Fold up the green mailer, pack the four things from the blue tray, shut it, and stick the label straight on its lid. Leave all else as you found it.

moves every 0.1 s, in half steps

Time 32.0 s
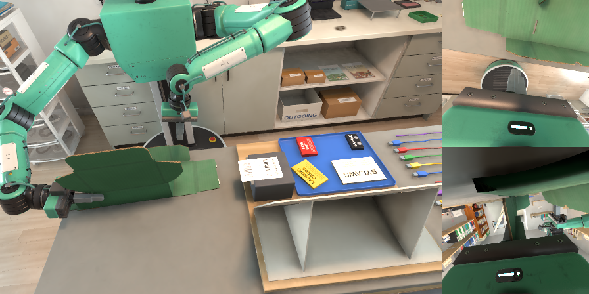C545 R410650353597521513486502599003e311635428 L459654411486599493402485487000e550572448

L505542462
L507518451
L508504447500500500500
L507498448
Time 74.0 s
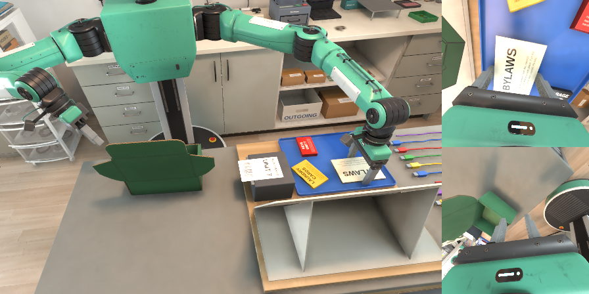C545 R400634390544589488434541563041e292602435 L598660376500600500491500600090e571597466

L498498504499500498505
hold
hold
L498474501
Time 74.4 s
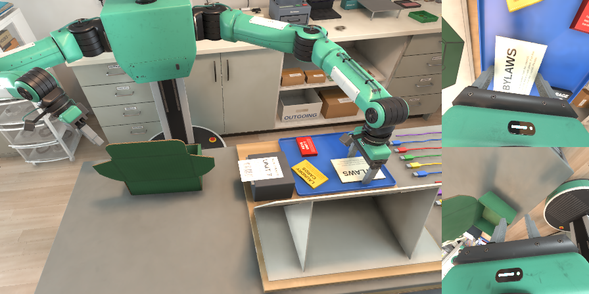C545 R400634390544589488434541563041e292602435 L598660376500600500491500600089e572597466

L498446501
L497414503
L493398503
L468392505e497454497
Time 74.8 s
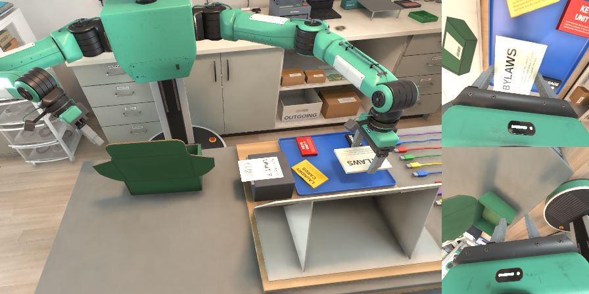C545 R400634390544589488434541563041e292602435 L598645376500600500491500600089e572592467

L437400507e502454506
L397432509500502500500e508468517
L367466510
L349490511
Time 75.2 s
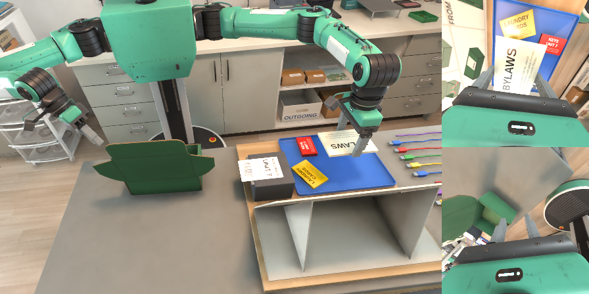C545 R400634390544589488434541563041e292602435 L579631378501600499492501600089e574585471

R498500501 L347496511e497500497
L347500511501502502500e489498483
L345500512e483494475
L345500512e476494468
